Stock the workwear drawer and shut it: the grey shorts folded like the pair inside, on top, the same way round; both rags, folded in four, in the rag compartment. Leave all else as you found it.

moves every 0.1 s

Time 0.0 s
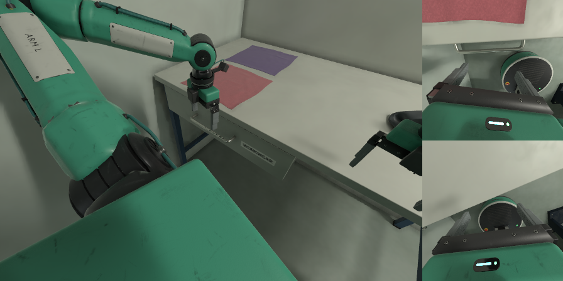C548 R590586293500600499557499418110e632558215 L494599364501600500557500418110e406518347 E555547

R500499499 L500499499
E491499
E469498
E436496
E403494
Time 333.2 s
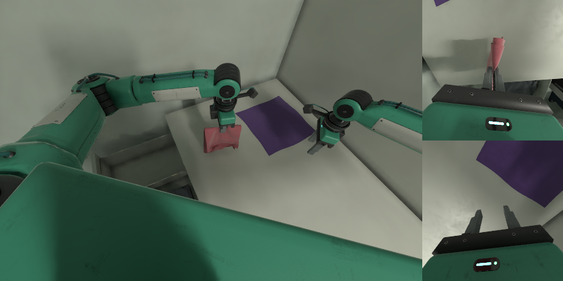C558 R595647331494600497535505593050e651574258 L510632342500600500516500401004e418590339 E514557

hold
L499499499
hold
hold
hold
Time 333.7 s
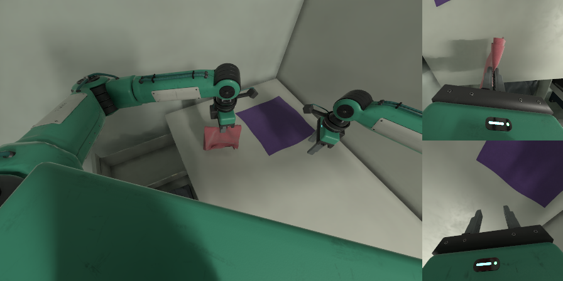C558 R595647331494600497535505593050e651574258 L510632342500600501516501401004e418589340 E514557

hold
hold
hold
hold
hold
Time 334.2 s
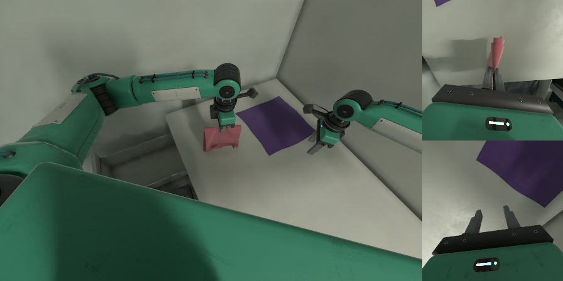C558 R595647331494600497535505593050e651574258 L510632342500600501516501401004e418589340 E514557

hold
hold
hold
hold
hold
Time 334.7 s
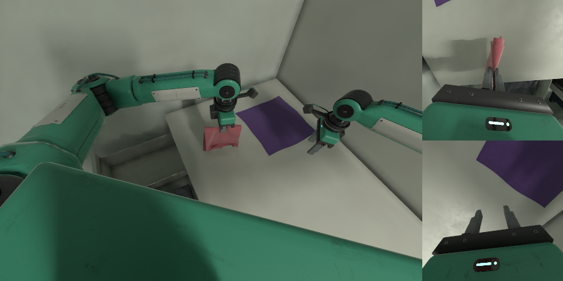C558 R595647331494600497535505593050e651574258 L510632342500600501516501401004e418589340 E514557

hold
hold
hold
hold
hold
hold
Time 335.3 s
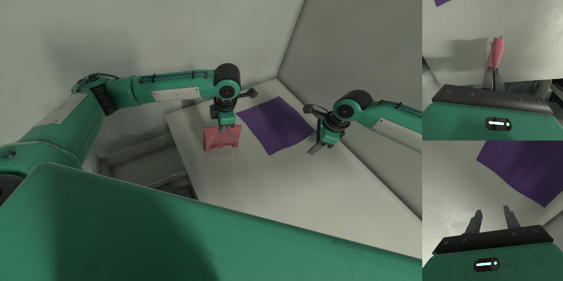C558 R595647331494600497535505593050e651574258 L510632342500600501516501401004e418589340 E514557

hold
hold
L480499501500506500500
L461499503500513500500
L453499503499516500500
L454499502499516500500
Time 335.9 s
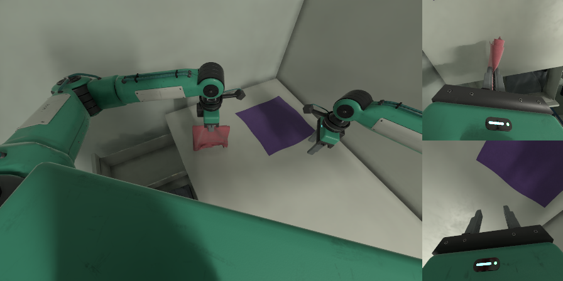C558 R595647331494600497535505593050e651574258 L497632343500600500501500400004e405587336 E514557

L455499502500515500500e458487485
L457499502500515500500
L458499500499515500500
L458499499499515500500
L458499498500515500500
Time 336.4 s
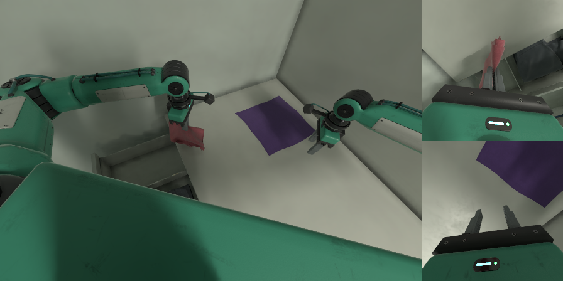C558 R595646331494600497535505593050e651574258 L474632344501600500473500404004e382581326 E514557

L459499496500516500500
L460499494500516501500
L462500493500515501500
L462501491500514500500
L461503490501514501500
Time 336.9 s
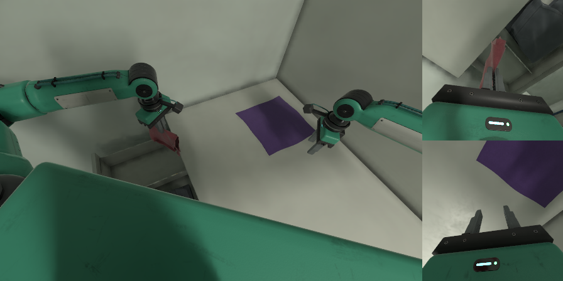C558 R595646331494600497535505593050e651574259 L453632342500600500447500415004e365574311 E514557

L460506490501514501500
L460509490501513501500
L460512488501513501500
L461514488501514501500
L462516488501514501500
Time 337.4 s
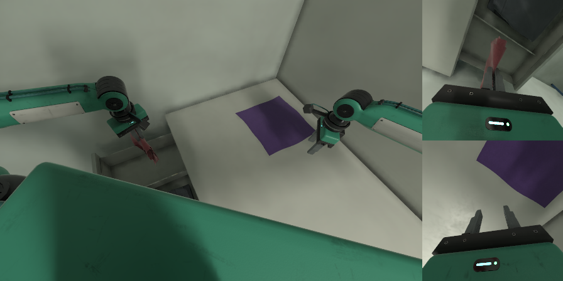C558 R595646332494600497535505593050e651574259 L431638336499600502427500432004e351566292 E514557

L463517488501513501500
L466517488502513501500
L468517489502513501500
L472518489501513501500
L475517490501513501500
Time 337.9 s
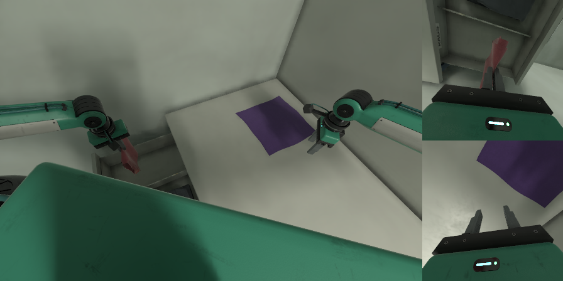C558 R595646332494600497535505593050e651574259 L413648331498600505412500452004e345558277 E514557

L478516490500508502500
L480516490499503503500
L481516490499500503500
L481516490499500503500
L482517491499500503500
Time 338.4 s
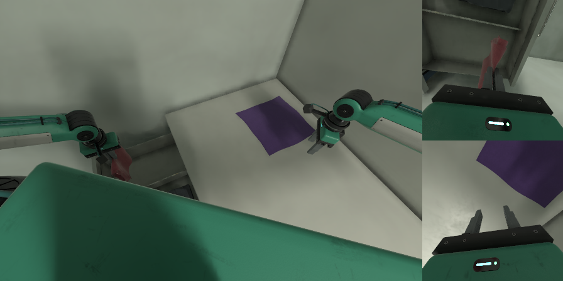C558 R595646332494600497535505593050e651574259 L402657326493600504409496459004e343555272 E514557

L483518491499500503500
L485518492499500503500
L486518492499500503500
L487518493499500503500
L489519494499500503500
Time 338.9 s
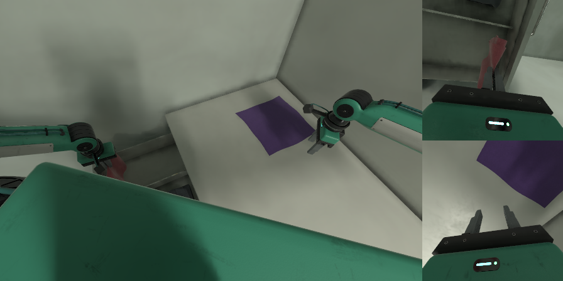C558 R595646332494600497535505593050e651574259 L393668322488599502409490459004e344556273 E514557

L491520495499500503500
L493518495499500502500
L496510497
L499503498500500501500
hold
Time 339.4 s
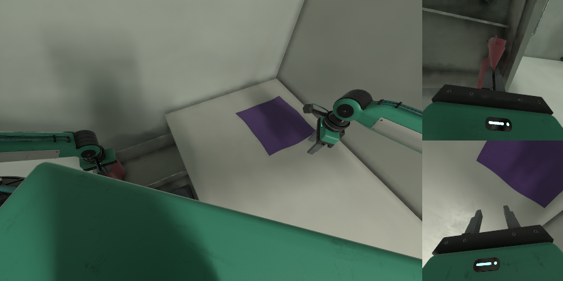C558 R595646332494600497535505593050e652574259 L390676320485599500410486459004e344560276 E514557

hold
hold
hold
L502498499
hold
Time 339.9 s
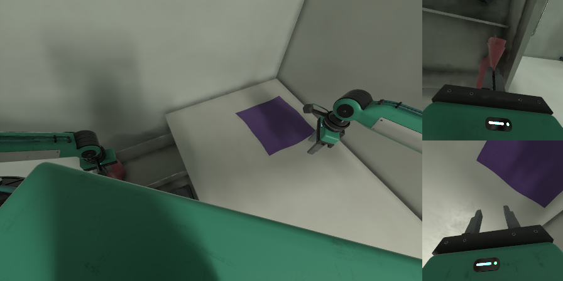C558 R595646332494600497535505593050e651574259 L390675320484599500410486459004e344560276 E514557

hold
L501499499
hold
hold
hold
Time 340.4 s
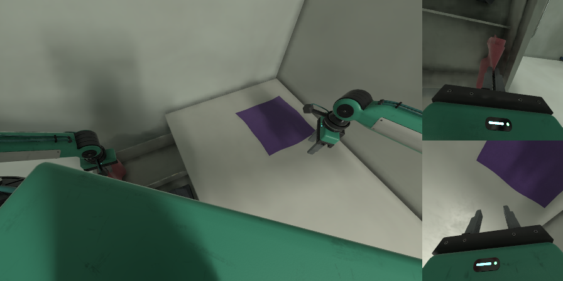C558 R595646332494600497535505593050e651574259 L391675320484599500410486459004e344560276 E514557

hold
hold
L495506499500501501500
L490512499
L491514499499500502500
L495512500499500503500
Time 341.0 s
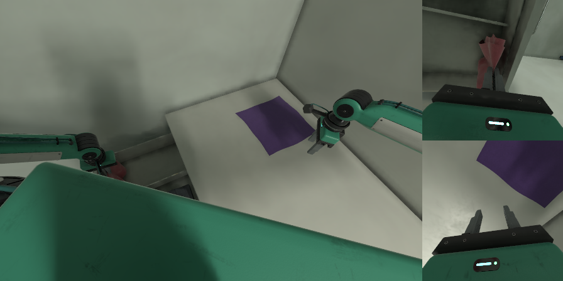C558 R595646332494600497535505593050e652574259 L388680320483599499410484459004e345561277 E514557

L500511501499500503500
L504510502499500504500
L507508503498501505500
L510507503498501505500e508515517
L511505504499500504500
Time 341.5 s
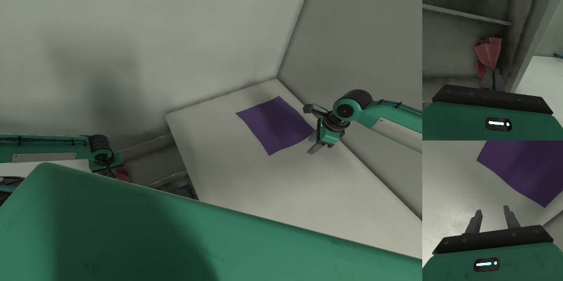C558 R595646332494600497535505593050e651574259 L390685322476597496411476460004e348569283 E514557

L511504505499500504500
L512504504498500504500
L514503505498500505500
L514502505498500505500
L514502505498500504500
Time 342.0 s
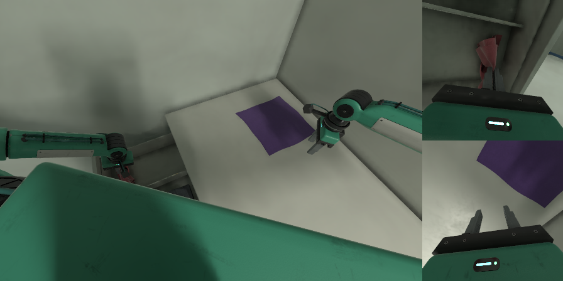C558 R595646332494600497535505593050e651574259 L397688325468595493414468461004e352577291 E514557

L513503505498500504500
L512504505498500505500
L512506505498500505500
L512507504498500505500
L511508504498500505500
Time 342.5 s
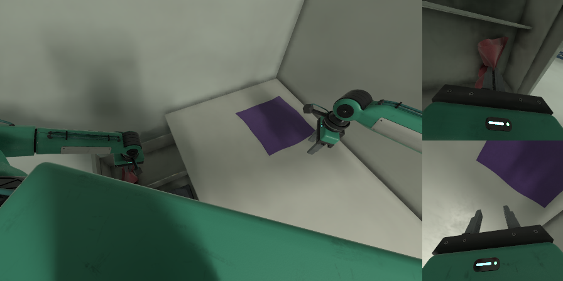C558 R595646332494600497535505593050e651574259 L403691328460591489417459463004e359585299 E514557

L510510504498500505500
L510511504498500506500
L510512503498501506500
L509511503498501505500
L508511503498500505500
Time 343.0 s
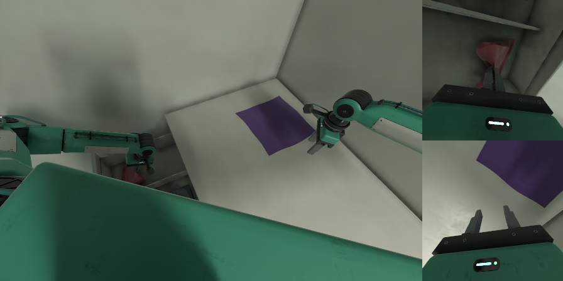C558 R595646332494600497535505593050e651574259 L409697330451586486421450465004e368594306 E514557

L507511502498500505500
L507510502498500505500
L506510502499500504500
L505510501499500504500
L504510501498500504500
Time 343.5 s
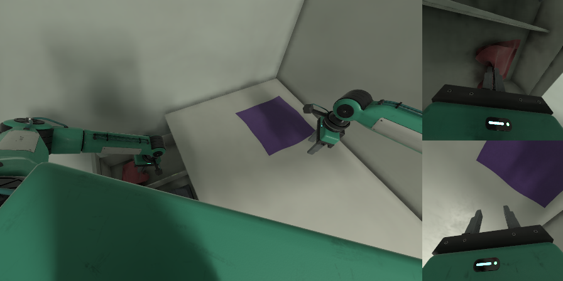C558 R595646332494600497535505593050e651574259 L412703331444581483426442466004e376601310 E514557

L504509501498500504500
L503506500
hold
hold
hold
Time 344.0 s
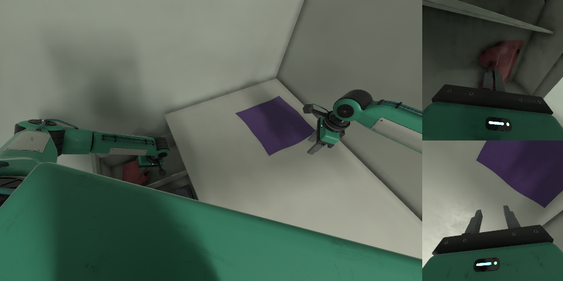C558 R595646332494600497535505593050e651574259 L413706332442579481428439467004e380604312 E514557

L500498500500500500514
Le503498504
L500498499
L502498499
L506497501
